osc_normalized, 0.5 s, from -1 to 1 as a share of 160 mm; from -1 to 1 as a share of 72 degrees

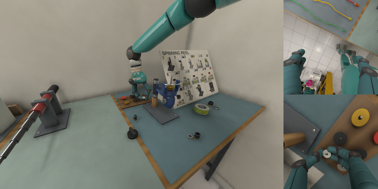R 506 -412 21, -18 -7 -98, 91 36 -19, 10, tips 0 -26 147, 12 -1 139, -12 4 142. L 290 343 337, 1 0 -100, 10 -100 0, 126, tips 0 75 145, 12 -74 147, -12 -74 147. Base. Head -46 26. Camera 172 -66 271, 63 -65 -43, -72 -70 0

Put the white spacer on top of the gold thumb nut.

[0.000, -0.001, 0.180, 0.000, 0.000, 0.000, 1.00, 0.000, 0.000, 0.000, 0.000, 0.000, 0.000, 0.000, 0.000, 0.000, 0.000, 0.000, 0.000, 0.000, 0.000, 0.000, -1.00, 0.000, 0.000, 0.000, 0.000, 0.000, 0.000, 0.000, 0.000, 0.000, 0.000, 0.000, 0.000, 0.000, 0.000]
